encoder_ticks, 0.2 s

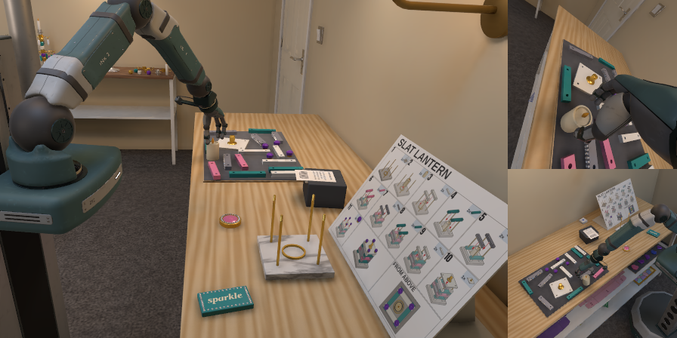R joints -67 44 90 9 0, 302 611 87, 0 0 -100, 39 92 0, 62, tips 15 8 124, 21 85 125, 4 85 125. Torso joints 615. Base. Camera 510 -725 545, -4 92 -39, 100 6 5
1285,2550,3074,2145,2047,62,15,8,124,21,85,125,4,85,125,615,0,0,2048

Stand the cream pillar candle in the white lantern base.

1283,2574,3083,2112,2049,62,15,8,124,21,85,125,4,86,125,615,0,0,2048
